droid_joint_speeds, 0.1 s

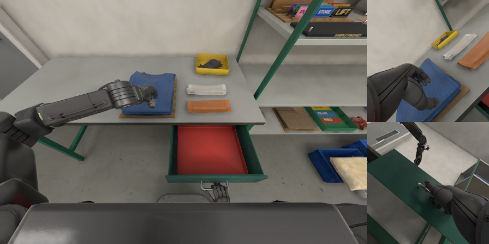R joints -29 36 -56 88 -130 -73 143, 205 -143 9, 83 21 -51, 50 12 86, 0, tips 54 80 67, 19 68 88, 4 70 93, -11 66 89, -27 58 76. L joints 71 54 -78 124 37 -67 70, 525 132 283, 19 -12 -98, -97 14 -20, 38, tips 13 -14 104, 18 -64 105, 3 -65 105, -11 -65 102, -23 -67 92. Torso joints 662. Base. Head 0 54. Camera 126 1 683, 58 0 -82, 0 -100 0

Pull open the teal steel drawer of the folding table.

[-0.09, -0.05, 0.14, 0.00, -0.11, 0.06, 0.06, 0.99, 0.000, 0.000, 0.000, 0.000, 0.000, 0.000, 0.000, 0.000, 0.000, 0.000, 0.000, 0.000, 0.000, 0.000, 0.000, 0.00, 0.00, 0.00, -0.01, 0.00, 0.00, 0.00, 0.52, 0.000, 0.000, 0.000, 0.000, 0.000, 0.000, 0.000, 0.000, 0.000, 0.000, 0.000, 0.000, 0.000, 0.000, 0.000, 0.000, 0.000, 0.000, 0.00, 0.00, 0.00]
